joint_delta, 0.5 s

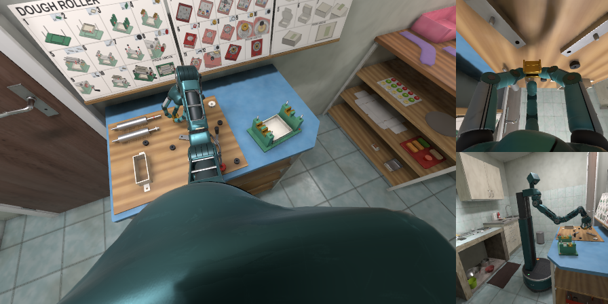R joints 7 43 80 13 -89 -146, 631 39 81, -2 53 -85, -89 38 26, 21, tips 0 -21 152, 19 11 152, -12 7 149. Torso joints 596. Base. Camera 91 -22 652, 45 -16 -88, -34 -94 0

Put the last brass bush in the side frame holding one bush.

R578468613477423547484t500506498i492495496m501499500 B500500500
